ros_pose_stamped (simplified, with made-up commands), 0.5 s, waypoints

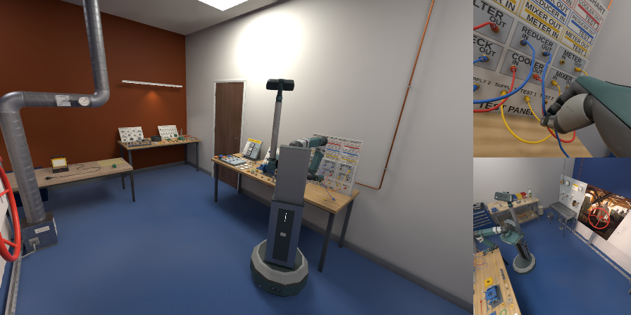R 413 -304 930, 58 -24 -78, 37 -77 52, 0, tips 16 39 125, 17 49 125, 7 45 63. Base. Camera -1689 20 1711, 92 27 -28, 29 -95 5
pose: {position: {x: 0.4134, y: -0.3038, z: 0.9302}, orientation: {x: 0.905, y: 0.264, z: 0.259, w: 0.211}}
gripper: {position: 0.0000}
thumb: {thumb_x: 0.0162, thumb_y: 0.0395, thumb_z: 0.1247}
index: {index_x: 0.0170, index_y: 0.0495, index_z: 0.1250}
middle: {middle_x: 0.0066, middle_y: 0.0447, middle_z: 0.0629}
base: {forward: 0.0000, left: 0.0000, turn_left: 0.000}

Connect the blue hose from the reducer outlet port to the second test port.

pose: {position: {x: 0.4153, y: -0.3108, z: 0.9191}, orientation: {x: 0.902, y: 0.255, z: 0.271, w: 0.218}}
thumb: {thumb_x: 0.0186, thumb_y: 0.0694, thumb_z: 0.1110}
index: {index_x: 0.0224, index_y: 0.0224, index_z: 0.1101}
middle: {middle_x: 0.0066, middle_y: 0.0445, middle_z: 0.0634}
base: {forward: 0.0002, left: 0.0000, turn_left: 0.000}
